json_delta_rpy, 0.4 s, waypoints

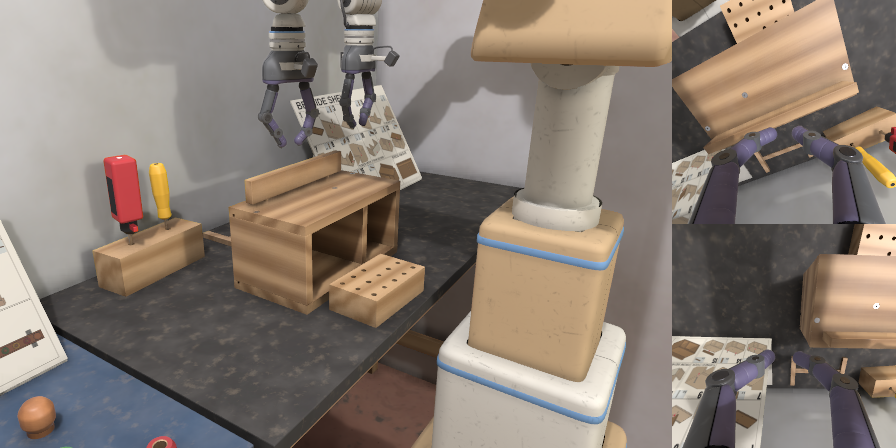R 432 -100 247, 0 1 -100, 2 100 1, 20, tips 0 -19 146, 0 18 147. L 432 120 245, 0 0 -100, 37 93 0, 17, tips 0 17 146, 0 -16 146. Base. Camera -150 824 430, 53 -77 -36, -82 -57 0

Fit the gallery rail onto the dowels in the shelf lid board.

{"right": {"position": {"x": -0.2, "y": 0.0, "z": -0.2}, "rotation": {"roll": 0.0, "pitch": 0.0, "yaw": 0.1}, "thumb": {"thumb_x": 0.0, "thumb_y": 0.1, "thumb_z": 0.0}, "index": {"index_x": 0.0, "index_y": -0.5, "index_z": 0.5}}, "left": {"position": {"x": 0.4, "y": -5.6, "z": 2.0}, "rotation": {"roll": 0.5, "pitch": -0.2, "yaw": 20.3}, "grip": 0.16, "thumb": {"thumb_x": 0.0, "thumb_y": 1.3, "thumb_z": 0.3}, "index": {"index_x": 0.0, "index_y": -2.4, "index_z": 0.6}}, "base": {"forward": 0.0, "left": -0.1, "turn_left": 0.0}}
